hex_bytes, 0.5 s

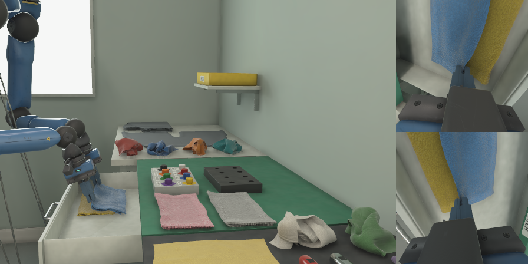R -359 430 1297, 33 94 6, 93 -34 17, 3. L -386 430 1487, 33 94 7, -92 34 -18, 5. Base. Camera 1181, 0 15 99, 100 -1 0

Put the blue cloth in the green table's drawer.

8027447EF849809806FFF8018B37EB7B68047FCFFF800800800
